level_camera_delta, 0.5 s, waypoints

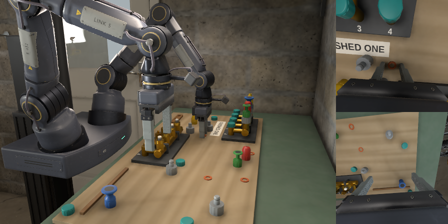R -28 251 669, 0 100 0, -32 0 -95, 110. L 136 423 1152, 0 100 0, -32 0 -95, 41. Base. Camera 447, -1 27 96, 100 3 0

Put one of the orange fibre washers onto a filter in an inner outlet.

R500500500 L499500499500500500477 B500500500
